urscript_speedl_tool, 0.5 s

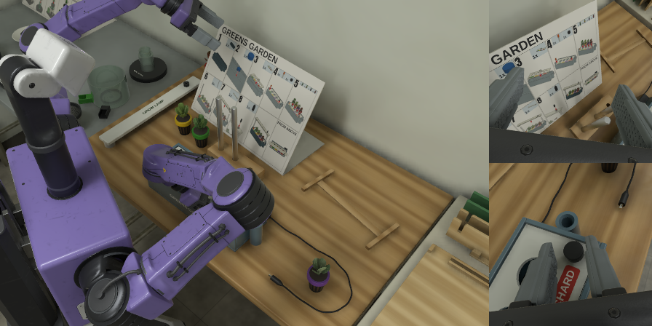R -43 1007 787, 76 64 -14, -20 1 -98, 32. L -77 754 1174, 78 63 -4, -5 -1 -100, 94. Base. Camera 1133, 0 73 68, 100 0 0

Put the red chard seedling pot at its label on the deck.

speedl(in_tool([0.166, -0.011, 0.052, 0.44, 0.00, -0.37]), a=5) # right
rq_move(168) # right
speedl(in_tool([-0.077, -0.238, 0.011, 0.40, -0.05, -0.33]), a=5) # left
rq_move(33) # left
set_base([0.000, 0.000, 0.000])
